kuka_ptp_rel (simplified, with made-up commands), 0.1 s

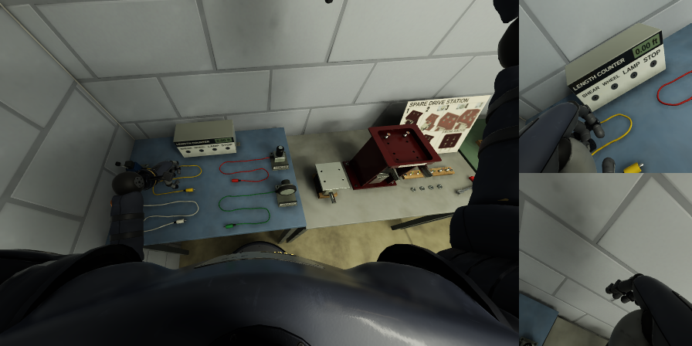R joints 106 27 -65 83 -110 102 -131, 598 -126 623, 0 0 -100, 100 0 0, 96, tips 15 -12 123, 21 106 124, 4 106 125, -13 107 122, -28 104 102. L joints -13 15 17 114 31 -68 -1, 427 326 111, 3 -19 -98, -100 -9 -1, 16, tips 17 -25 106, 17 -69 108, 6 -43 74, -10 -40 66, -22 -39 60. Torso joints 851. Base. Head 0 62. Camera 115 0 744, 47 0 -88, 0 -100 0

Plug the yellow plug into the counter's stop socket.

L: PTP_REL {A1 -0.35, A2 -0.17, A3 -0.08, A4 -0.93, A5 0.12, A6 1.18, A7 -0.60}
L: GRIP(15.9)
